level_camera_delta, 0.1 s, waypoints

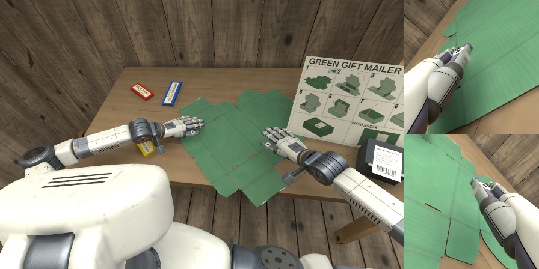R 206 688 400, -11 96 25, -37 -28 89, 30, tips 55 104 74, 27 143 97, 4 153 103, -18 145 98, -40 123 85. L -144 733 531, 20 97 13, -81 24 -53, 29, tips 55 -104 74, 27 -143 97, 5 -153 102, -18 -145 98, -40 -123 85. Base. Camera 1533, -8 80 60, 100 10 0

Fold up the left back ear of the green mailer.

R500508500500500499501t500500500i500500500m500501500r501499501l500499500 L500504502500500500499i500501500m500500500r500500500l500500499 B500500500
